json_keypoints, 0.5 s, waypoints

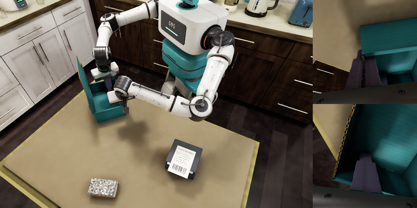R 490 -88 880, -2 -13 -99, 100 0 -2, 0. L 476 65 899, -8 -46 -88, 98 -19 1, 3. Base. Camera 675 717 1632, -35 -57 -75, -85 52 0
{"right": {"points": [492.1, -72.8, 999.3, 480.0, -88.5, 880.5, 500.0, -88.5, 880.2]}, "left": {"points": [486.3, 120.3, 1004.9, 487.5, 62.8, 899.0, 465.3, 67.0, 898.8]}, "base": [0.0, 0.0, 0.000]}

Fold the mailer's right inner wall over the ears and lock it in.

{"right": {"points": [502.8, -54.7, 997.3, 488.9, -74.2, 879.3, 508.9, -74.3, 878.7]}, "left": {"points": [488.7, 122.5, 1004.8, 490.0, 65.0, 899.0, 470.0, 68.0, 899.0]}, "base": [-0.1, -0.1, 0.000]}
